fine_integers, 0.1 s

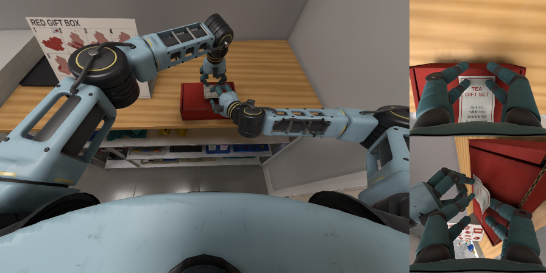R 505 -50 953, 84 35 -42, -44 -3 -90, 29, tips 19 -22 132, 19 23 130, -19 22 131, -19 -21 131. L 609 -38 939, 29 1 -96, 3 -100 0, 30, tips 19 23 131, 19 -23 131, -19 -22 131, -19 23 131. Base. Head 0 63. Camera 115 -1 1359, 46 0 -89, -1 -100 0
50498,-5027,95323,-16335,12663,-6515,2916,1875,-2191,13152,1857,2346,12977,-1857,2158,13102,-1857,-2120,13114,60913,-3775,93852,-31019,-507,-4569,2961,1856,2282,13097,1857,-2300,13129,-1857,-2184,13140,-1857,2285,13137,0,0,0,-62,10947

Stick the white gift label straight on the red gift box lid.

50322,-5121,95036,-16308,12688,-6514,3525,1877,-2206,13149,1857,2902,12943,-1857,2244,13062,-1857,-2157,13110,60987,-3802,93210,-30979,-483,-4632,2946,1856,2301,13129,1857,-2286,13141,-1857,-2439,13237,-1857,2430,13191,7,5,-2,-54,10930
